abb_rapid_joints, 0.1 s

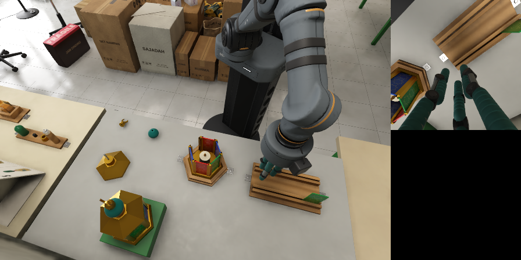R joints -29 -26 36 92 -16 62 3, 426 404 138, -1 0 -100, -58 81 0, 26. Torso joints 777. Base. Camera 737 443 718, -37 -42 -83, -73 69 -2
MoveAbsJ [-29.0,-25.9,35.5,92.0,-16.4,61.8,2.5], vmax, fine, tool0;
g_MoveTo 26.0;
Set_torso [776.8];
Set_base [0.0,0.0,0.0];

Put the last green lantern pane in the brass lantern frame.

MoveAbsJ [-33.1,-26.4,39.3,85.4,-17.0,64.7,-1.5], vmax, fine, tool0;
Set_base [-0.1,0.2,0.0];
